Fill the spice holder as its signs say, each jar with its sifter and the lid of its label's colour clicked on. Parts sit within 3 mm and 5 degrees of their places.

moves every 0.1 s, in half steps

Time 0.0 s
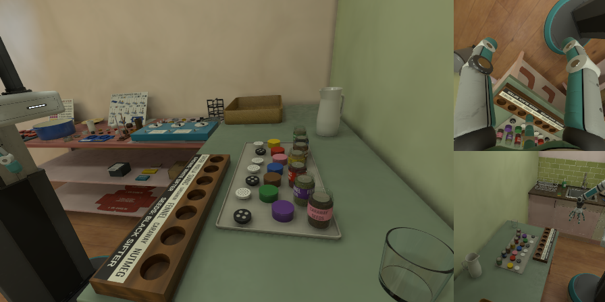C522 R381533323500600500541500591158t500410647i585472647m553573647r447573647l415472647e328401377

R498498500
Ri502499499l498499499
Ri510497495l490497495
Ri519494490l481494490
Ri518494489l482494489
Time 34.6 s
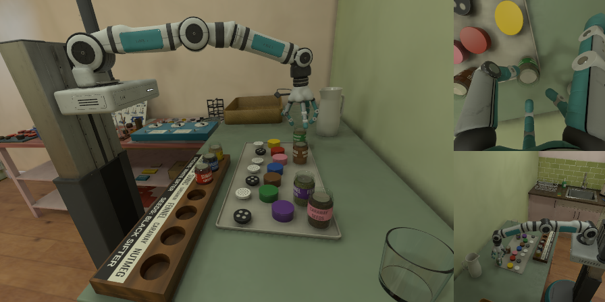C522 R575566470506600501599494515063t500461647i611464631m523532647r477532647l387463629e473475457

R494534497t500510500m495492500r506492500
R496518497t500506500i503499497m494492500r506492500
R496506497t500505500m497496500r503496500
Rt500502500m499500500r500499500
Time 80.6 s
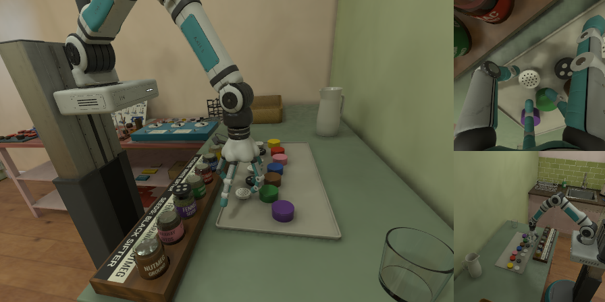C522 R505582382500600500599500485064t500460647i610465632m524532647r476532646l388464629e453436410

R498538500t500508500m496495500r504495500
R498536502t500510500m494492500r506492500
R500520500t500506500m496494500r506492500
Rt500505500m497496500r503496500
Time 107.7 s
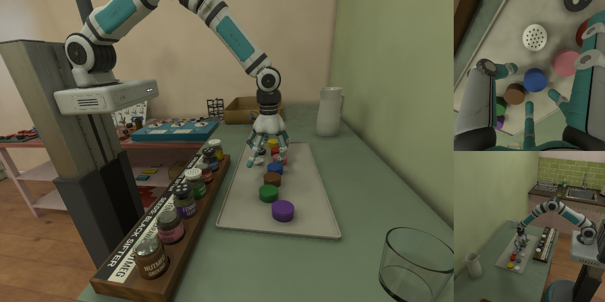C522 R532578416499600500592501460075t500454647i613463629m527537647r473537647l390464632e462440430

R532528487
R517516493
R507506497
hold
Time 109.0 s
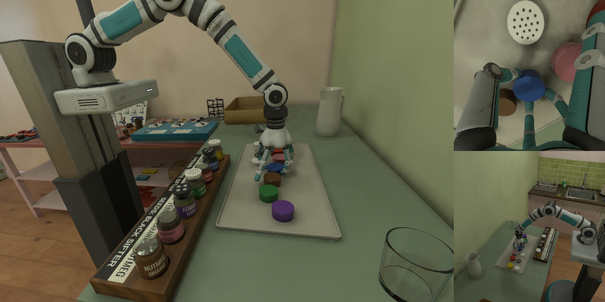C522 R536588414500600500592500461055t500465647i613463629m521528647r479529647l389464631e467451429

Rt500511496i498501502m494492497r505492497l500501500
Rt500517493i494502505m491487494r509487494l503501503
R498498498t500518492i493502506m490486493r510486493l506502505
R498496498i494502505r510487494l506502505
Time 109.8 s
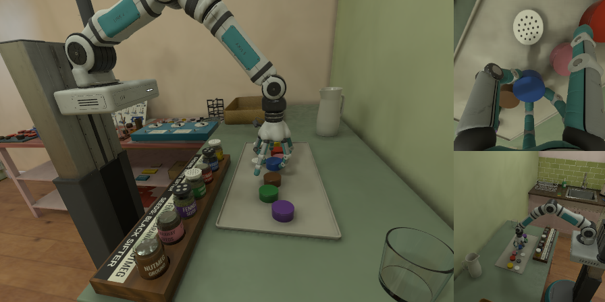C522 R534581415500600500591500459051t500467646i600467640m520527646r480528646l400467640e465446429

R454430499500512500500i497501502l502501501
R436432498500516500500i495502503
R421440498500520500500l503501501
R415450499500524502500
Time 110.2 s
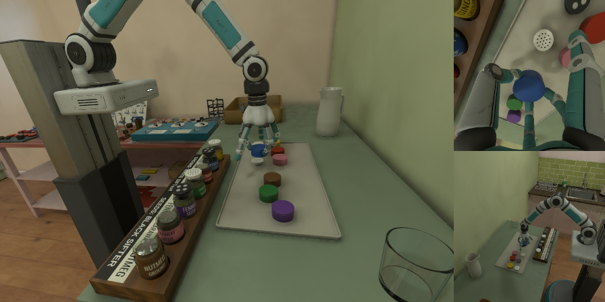C522 R522568415501600500586499449051t500467646i595469642m520527646r480528646l403468641e455429430

R411458501500524502500i497501501m490488494l505502503
R409464500500524500500l506502503
R407464500502524500500i497501501
R407464500502526502500i497501502
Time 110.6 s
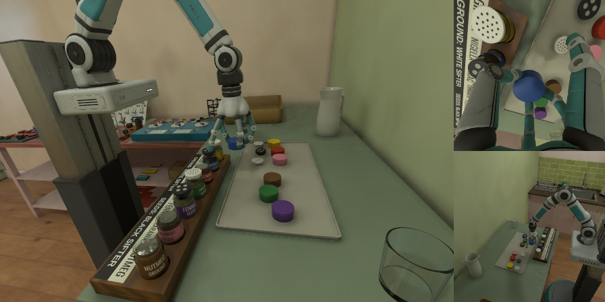C522 R500559415501600500574499432051t500467646i591470644m519527646r480528646l410471645e443416431

R407468500500526502500
R409474500500524502500
R419488500500522500500
R435504500500518500500
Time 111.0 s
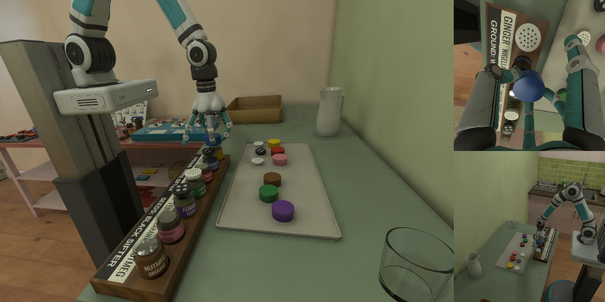C522 R482555415501600500561499420051t500467646i590471645m519527646r480528646l410471645e430407432

R460514500502510502500
R482516497502504502500
Ri501500499m491488494r510488494
R498502500
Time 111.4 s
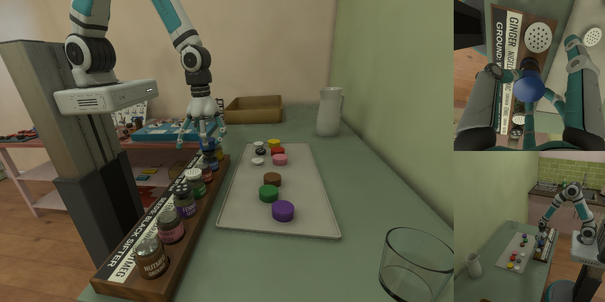C522 R479558415500600500558500418051t500467646i590471645m519527646r480528646l410471645e430407431

hold
Ri499500500
hold
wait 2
R498508500
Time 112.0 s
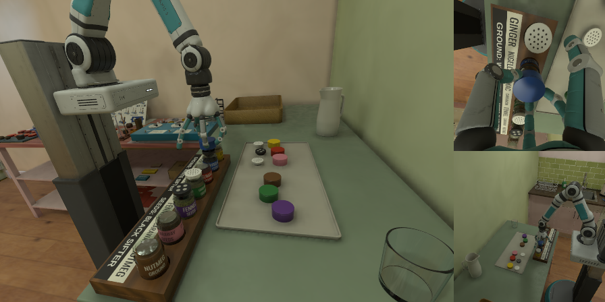C522 R479558415500600500558500419051t500467646i589471645m519527646r480528646l410471645e430407431

R496516499
R498518498
R498518498498502498500
R498522500
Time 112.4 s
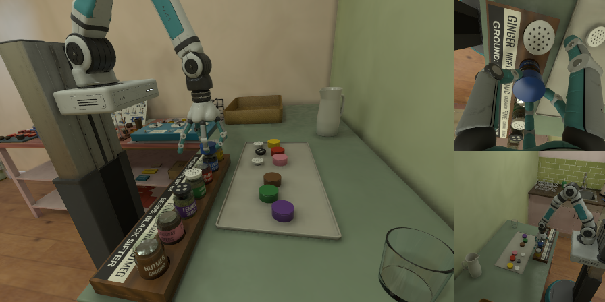C522 R479563415500600500557499418051t500467646i589471645m519527646r480528646l410471645e434409430

R498524500
R498520500
R498512498
R498504498
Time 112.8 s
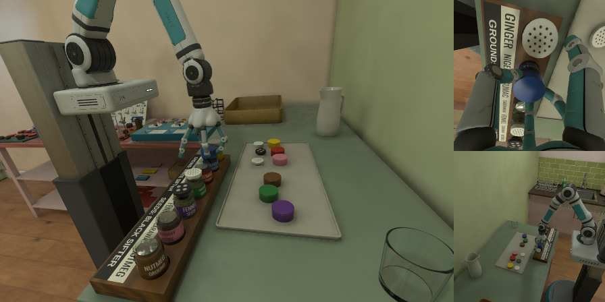C522 R479566415501600500557499418051t500467646i589471645m519527646r480528646l410471645e437412429

R496502499
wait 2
R498500500t500512495m493490496r508491496
Rt500504499m497497499r503497499
R496500499t500499500m500501500r500501500
hold
R496496499m500501500r499500500
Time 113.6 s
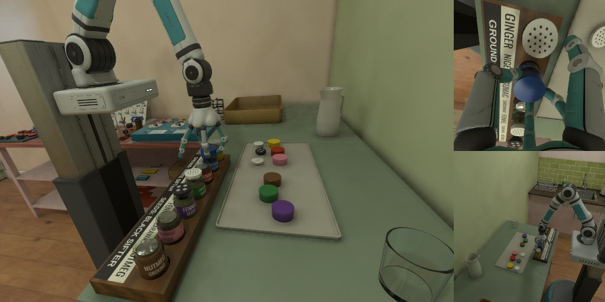C522 R479566415501600500557499418055t500465646i589471645m521529646r479529646l410471645e437412429

R498492498t500499500r499500500
R501478494t500497500m502502500r498502500
R503464490t500492500i508497496m505506500r496506500l492497496
R511468481t500490500i513496492m506508500r495508500l487496492
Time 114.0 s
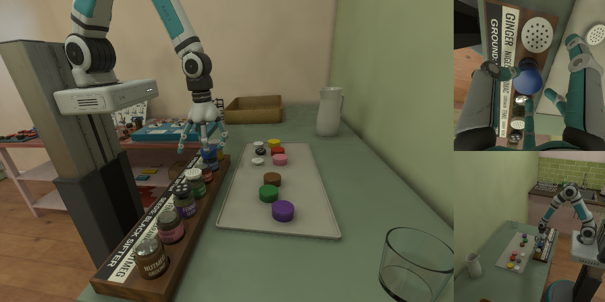C522 R479561414501600500557499418065t500459646i593470643m523532646r476533646l406470643e434409430

R519484470i513496492l485495490
R524496463i513496491m503504500l487496491
R524500463l489496492
R516504474i507498495
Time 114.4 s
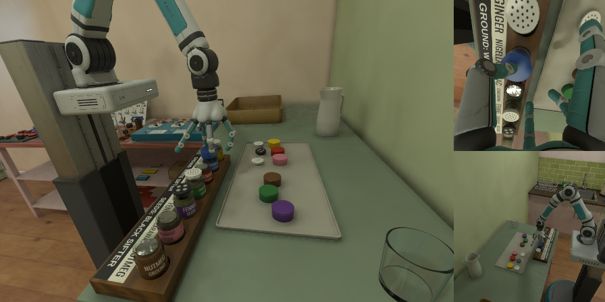C522 R485561407500600500557500418076t500454646i607465634m527537646r473537646l389464631e435410427

R506510487i506498496l497499497
R501516494i505498496
R498526498i502499498l498499498
R498534500t500499501l496499496
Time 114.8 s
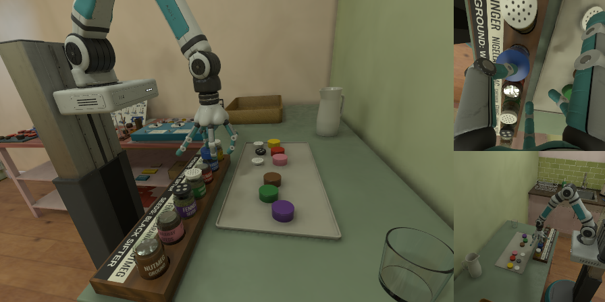C522 R485563406500600501557501418076t500455644i612463630m527538646r473538646l389464631e437413425

R498542498
R499542496t500497504l498499498
R499538496492500497500t500496505l497499497
Rt500495506l498499498
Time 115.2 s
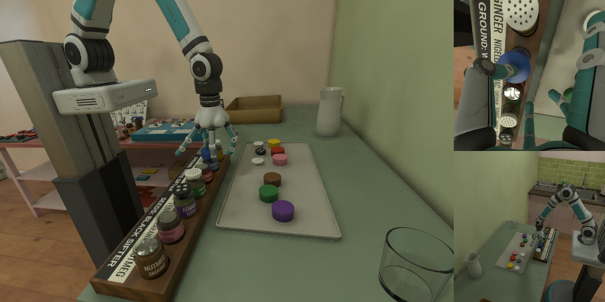C522 R485564406498600505558505419074t500457643i612463629m527538646r473538646l388463630e439414424

Rt500493506l499500499
R499534496t500495505m500499500r500499500
R499516496t500497503m499498500r501498500
R499496496t500502501i497501503m497495499r503495499l501500501
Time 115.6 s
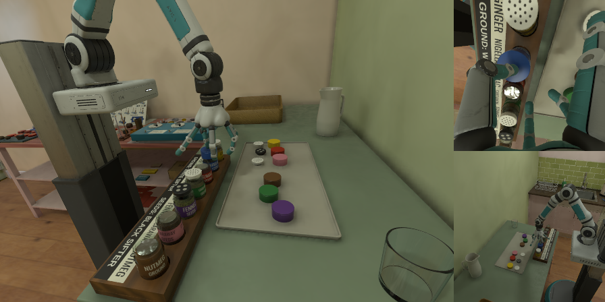C522 R485563406498600504558505419074t500456646i612463629m527536646r473536646l389464631e438414424

R498484498t500498501i500500499m499500500r500500501l498499498
R496476499t500498501m501501500r499501500
R498468502t500498501
R503466507i502499498
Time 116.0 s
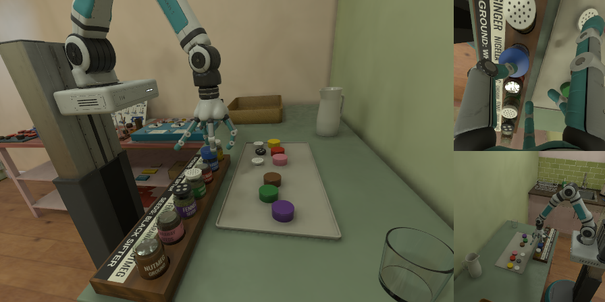C522 R486558406500600500558500418075t500454647i609464633m527536646r473536646l387463629e434410427

R522468526500496498500i502499498
R539474546500494500500
R555490563500494500500i504499496
R563506574500492500500
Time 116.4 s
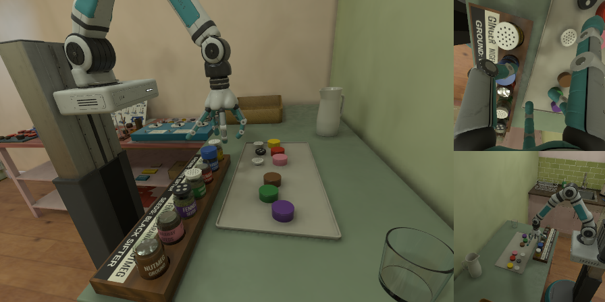C522 R496554417500600500561500421075t500455647i609464632m527536646r473537646l387463629e435410432

R567518577500492500500
R565524577500492498500
R563524574500492498500
R563524574502492498500
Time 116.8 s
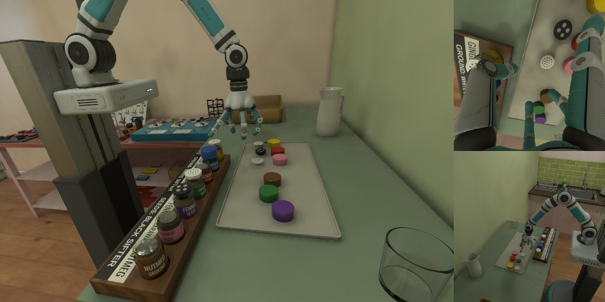C522 R511559434500600499566499425075t500455647i609464632m527536646r473537646l387463629e445416440

R565524575502492500500
R566524573500492500500
R566524573500492498500
R565524575502492498500
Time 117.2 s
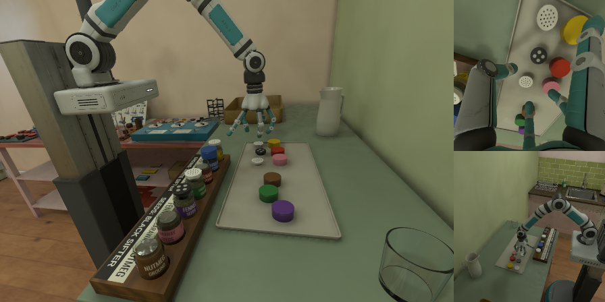C522 R526565450500600499570500429075t500455647i609464632m527536646r473537646l387463629e455426447

R565524575502492498500
R564526572500492498500
R562532572500492498500
R560536570502492498500
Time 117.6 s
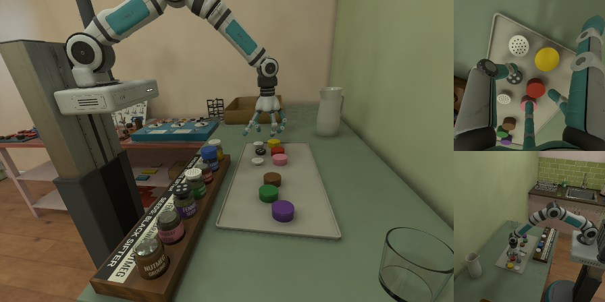C522 R540572467500600499574500433075t500455647i609464632m527536646r473537646l387463629e463439456

R550542556502494498500
R534542540500496498500
R517534521
R507524507
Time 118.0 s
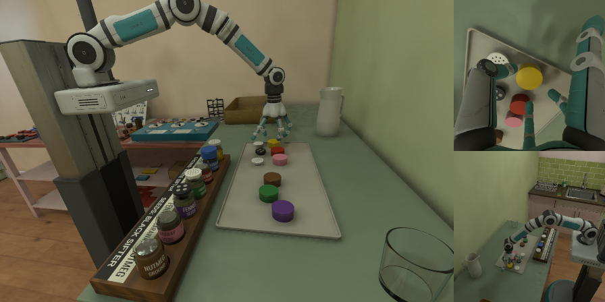C522 R547580474500600499576500435075t500455647i609464632m527536646r473537646l387463629e468453461

R500512500
hold
hold
hold
hold
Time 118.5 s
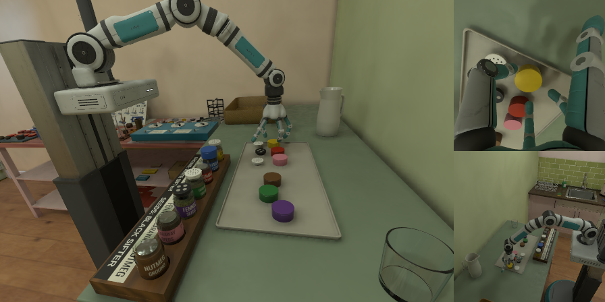C522 R547581474500600500576499435075t500455647i609464632m527536646r473537646l387463629e469454461

R496516497t500504500i503499497m498498501r502498501
R496534497t500508500m496495501r504495501
R496534497t500510500m494492500r506493500
R498518500502498500500t500506500m496495500r504494500
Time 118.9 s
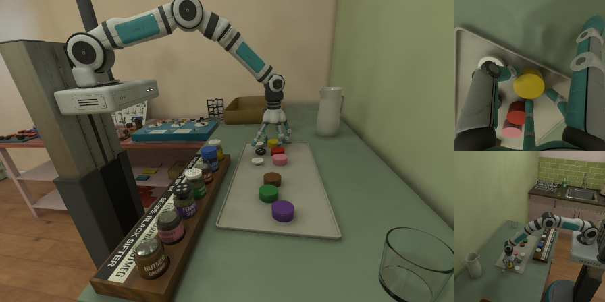C522 R547587474500600499576500435063t500462647i609464632m524532647r477532647l387463629e470458461

R498506500t500505500m496495500r503495500
R498500498500500500500t500501500m499499500r500499500
Rt500507498i502499498m496495498r503495498l501501501
Rt500514495i499500500m493491496r507490496l504502504
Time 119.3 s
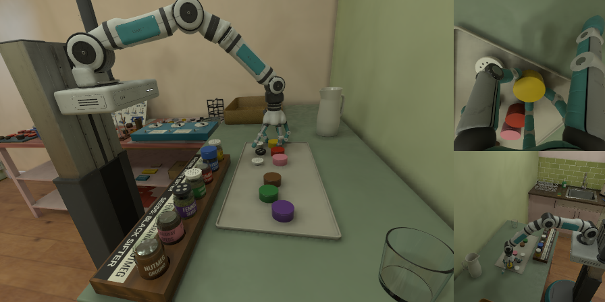C522 R547588474500600500576500435054t500466647i609464632m521528647r479529647l387463629e470459461

Rt500516493i496501503m492488494r509488494l507502506
R496494499t500514494i495502504m493490495r508489495
R496484497t500512495i496502503m494491496r507490496l506502505
R493468495i498501501l506502505
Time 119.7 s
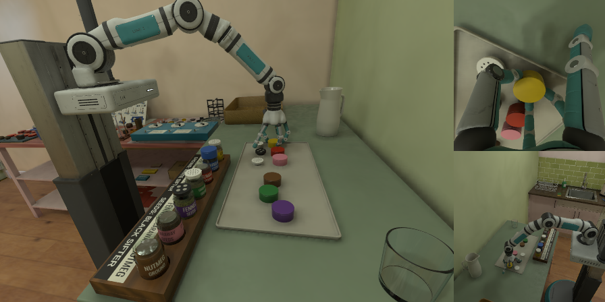C522 R547587474500600500576500435052t500468646i601467639m520528646r479528646l394465635e470458461

R481448489l506502505
R467436479500498500500i502499499r507491496l505502504
R449432466500496500500
R432438457500496500500
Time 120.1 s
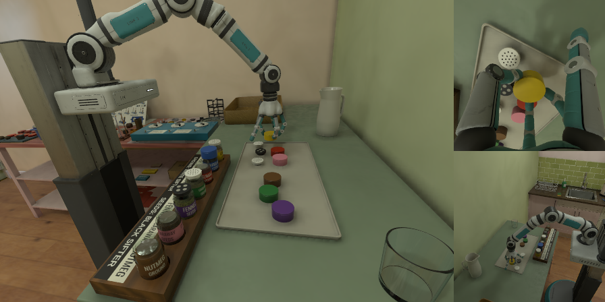C522 R540575470500600500577500437052t500468646i599468641m520527646r480529646l400468640e465444459

R421446449500496500500
R417456447500494502500
R415462447500494502500
R415464447500494502500
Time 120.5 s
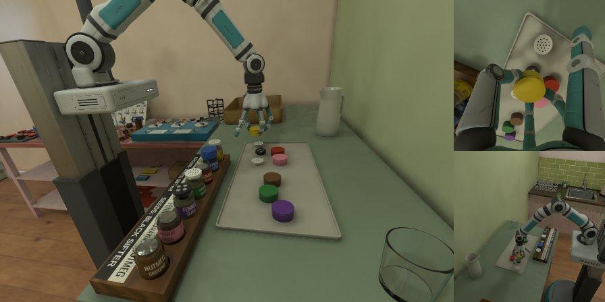C522 R523565460500600500580500440052t500468646i600467640m520527646r480529646l401468640e454427453

R415462445500494500500
R413462444500494500500i499500501m493492497
R413464446500496502500
R413466446500496502500
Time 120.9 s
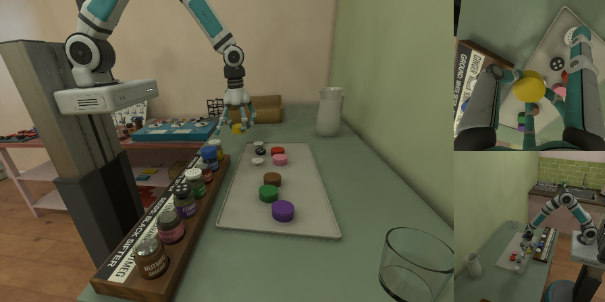C522 R505557448501600500582500443052t500468646i599467640m520528646r480529646l401468640e442414447

R413470444500494502500
R415478445500494502500
R426498452500494502500t500511495
R443516465i502500499
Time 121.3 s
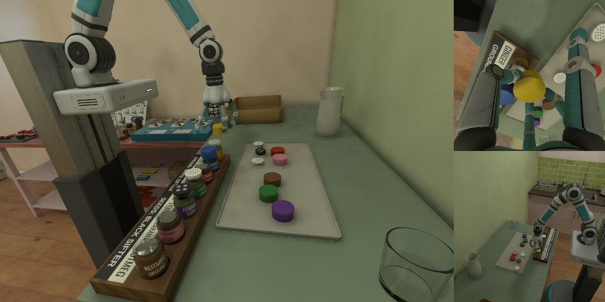C522 R487554437500600501585500447052t500468646i598468641m520528646r480529646l401468640e431406442

R467522479498498500500
R485520492t500512495
R494512497t500513495m493491496r507490496
Rm492491496
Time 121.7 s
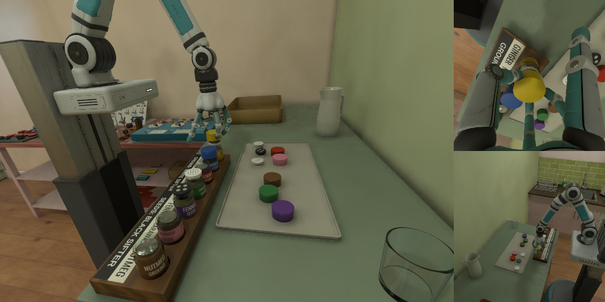C522 R483558435500600500585500448052t500468646i599468640m520528646r480529646l401468640e432407441

hold
Rr508490496
hold
hold
hold
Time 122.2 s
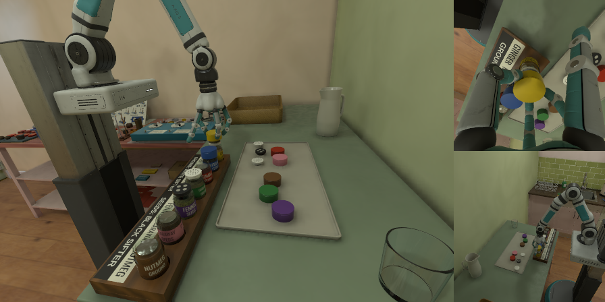C522 R483558434500600500585500448052t500468646i600468640m520528646r479529646l401468640e432407441

R496508501
R495516503
R495520503
R498518500
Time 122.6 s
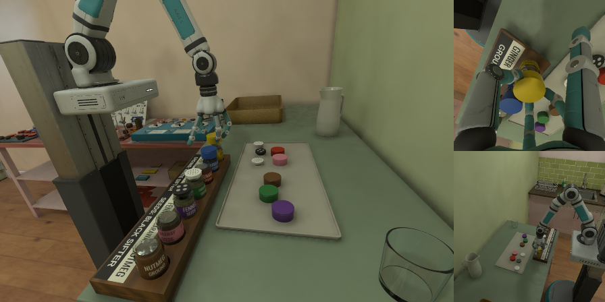C522 R483562435500600500585500447052t500468646i600468640m520528646r479529646l401468640e435408441

R498522500
R496524499
R498520498
R498512498
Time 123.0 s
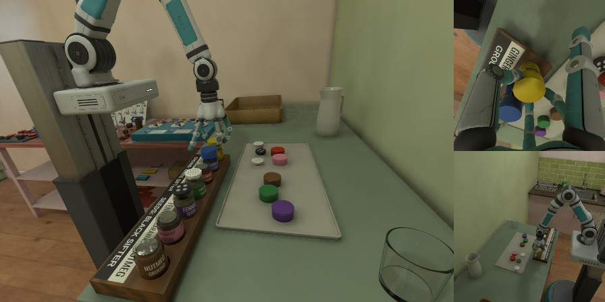C522 R483566435500600500585500448052t500468646i600468640m519528646r479528646l401468640e439411440

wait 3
Rt500506498m497496498r504495498
Rt500501500m500500501r500500501
Rt500499500m500501500r500501500
R498498498m500501500r500501500
R498496498t500499500m500501500r500501500
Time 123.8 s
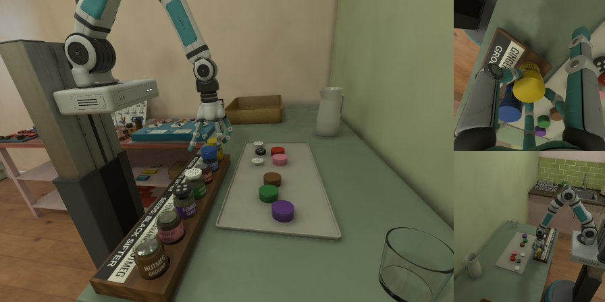C522 R483566435500600500585500448055t500466646i600468640m520529647r478530647l401468640e439411440

R498492498m501501500r499501500
R501476496t500495500i501500499m503504500r497504500l499500499
R507464493t500489500i507498495m505506500r495506500l494498495
R518470487t500489500i510497492m506507500r495507500l491497493
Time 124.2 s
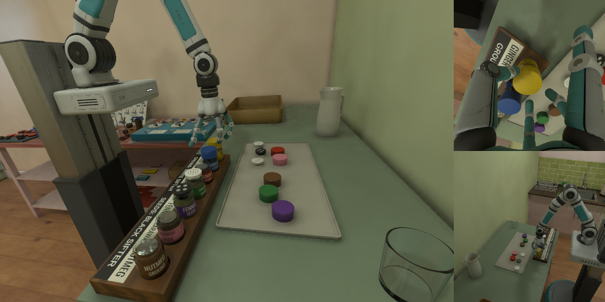C522 R484562435500600500585500448065t500460646i601467639m523533647r476533647l401468641e436409440

R527482480r497504500l491497493
R534494475t500498500i507497494
R536500475l492497493
R525506482i503499497
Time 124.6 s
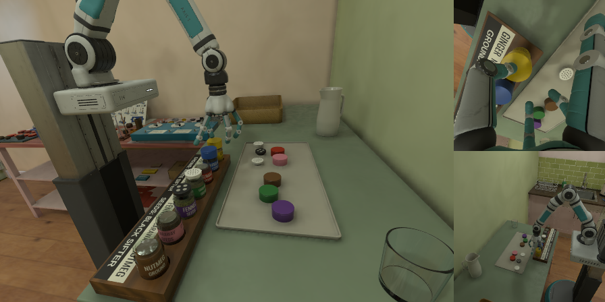C522 R492561430500600500585500448077t500454646i611464631m527537647r473537647l392465633e438411438

R512510490l494498494
R501516496
R498524498l498499498
R498534498l498499498
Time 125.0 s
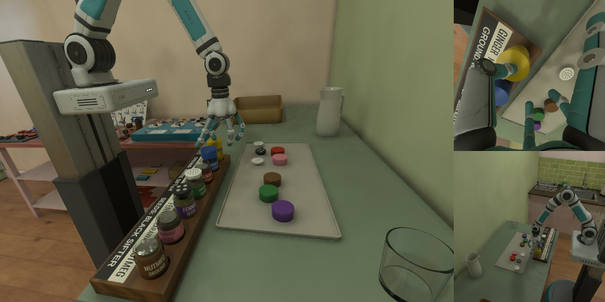C522 R493563429499600501585501448076t500455645i612464630m527537647r473537647l390464632e441413437

R498542498i501500499l496499496
R498542498t500498503
Rl497499497
Rt500495506
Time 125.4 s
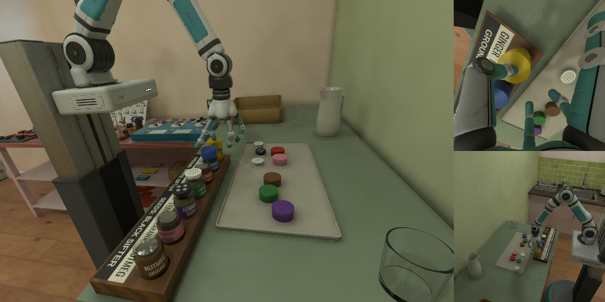C522 R492564429496600503585505448075t500456643i613464629m527537647r473537647l389464631e443415436

R501536496493502491500
Rt500494506
hold
R498536498t500496504m499498500r501498500l499500499
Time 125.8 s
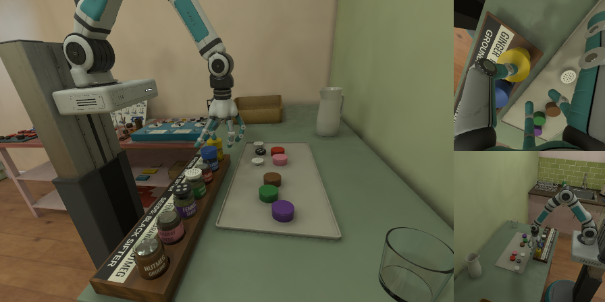C522 R492563429494600504585507448075t500455645i613464629m527537647r473537647l388464630e443415436

R498518498t500502502m497496500r503496500
R498496498m497496500r503496500
R498486498t500504501l498499498
R498478498t500504499i499500501m498497499r502497499l498499498
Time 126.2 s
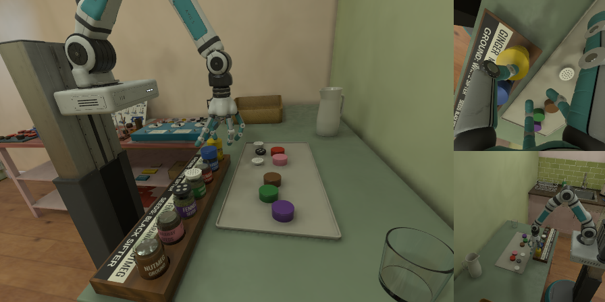C522 R493561429498600501585502447067t500458647i613464629m524533647r476533647l389464631e440413437

R506474501497496493500t500509497i496501504m495493498r505493498l501500500
R520476503499492496500t500501500i500499500m499500500r501500500l498499498
R545488507500486498500i501500499m501502501r499502501l497499497
R569502511500480500500m502503501r498503501l496499496
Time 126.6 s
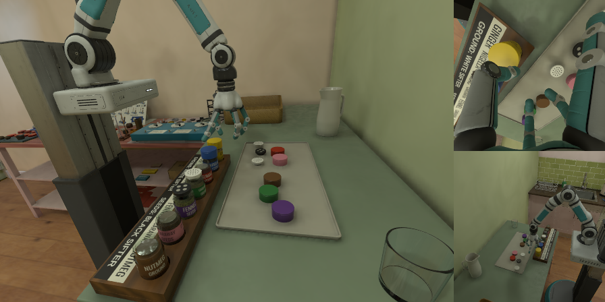C522 R500558430500600500589500454063t500461647i612464630m523532646r477532647l389464631e440412438

R587518515500476500500i501500499
R592534518500474498500
R581556514500476498500l496499497
R561574511500482500500
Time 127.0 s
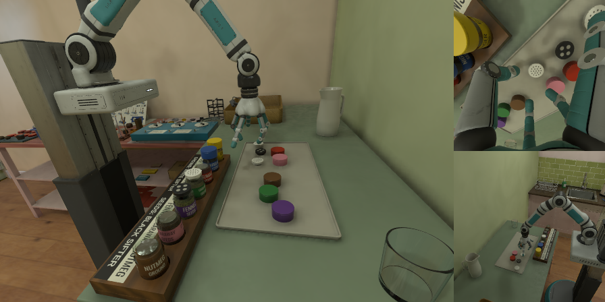C522 R519567434499600500596501471064t500460647i613464629m523533647r477532647l388464630e452424440

R536580505500488498500l498499498
R516572500500494498500
R504550499500498498500
R500530500
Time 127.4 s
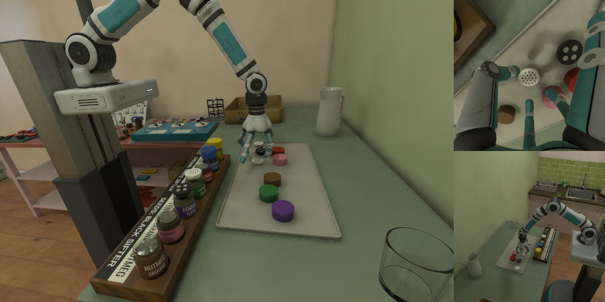C522 R523581434499600500597501475064t500460647i613464629m523533647r477532647l387463629e461436440

R496512499
hold
R498498498
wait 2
R498520498t500504500m498497500r502497500
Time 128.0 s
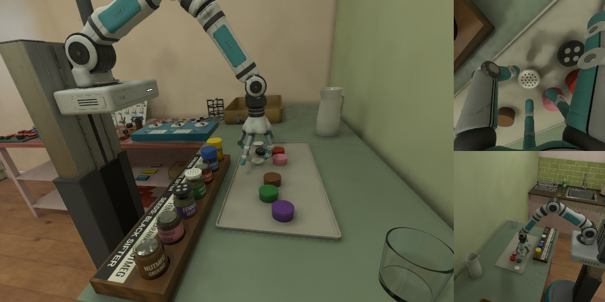C522 R523582434500600500597500475064t500460647i613464629m523533647r477532647l387463629e462438440

R498538498t500508500m496494500r504494500
R498534498t500510500m494492500r506492500
R498520498t500506500m496494500r503496500
Rt500505500m497496500r503495500
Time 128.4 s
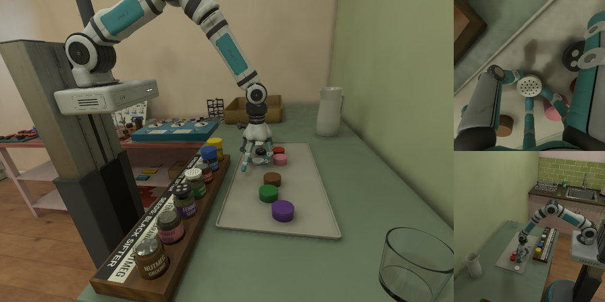C522 R523589434500600500597500475047t500470647i613464629m518526647r481526647l387463629e465443439

Rt500503499m499498499r501498499
Rt500510496i497501503m495493497r505492497l502501502
Rt500517491i494502505m491488493r509488493l505502505
Rt500517491i494502505m491487493r510487493l507502506
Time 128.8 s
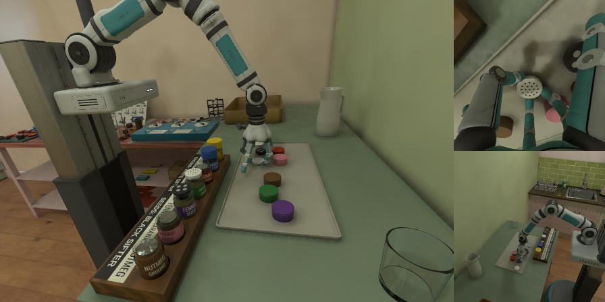C522 R523589434500600500597500475042t500472646i610464631m517524646r483524646l389464631e465443439

R498496498t500516492i494502505l507502506
R498484498t500516492i494502505m491487494r509487493l506502505
R496468497t500517492i494502505r510486493l506502505
R491444495500504500500i494502504m490487493
